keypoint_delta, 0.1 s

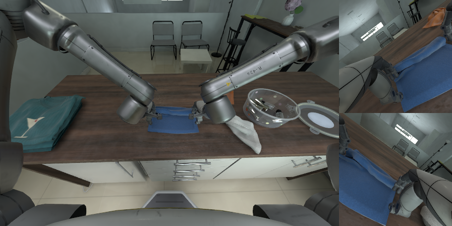R 137 468 372, -4 100 7, -2 -7 100, 37, tips 15 26 133, 24 78 135, 6 80 135, -11 80 132. L -93 469 375, 5 100 8, -4 8 -100, 43, tips 14 -21 134, 25 -80 135, 6 -81 135, -11 -81 132. Base. Head 0 49. Camera 1379, 0 75 66, 100 0 0

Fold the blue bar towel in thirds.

R498515484503499508503500496t500508499i500495499m500497499r500500500 L500515487498499504498500495t500499500i500501500m500501500r500502500 B500500500 E500500
